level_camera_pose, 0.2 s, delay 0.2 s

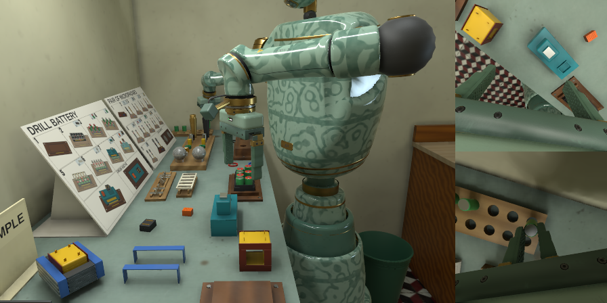R -113 321 1678, -10 97 23, 89 -1 46, 21. L 23 237 681, 0 100 0, -47 0 88, 110. Base. Camera 1198, -1 29 96, 100 3 0
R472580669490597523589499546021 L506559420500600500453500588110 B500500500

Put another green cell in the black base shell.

R464564667490597521584497554000
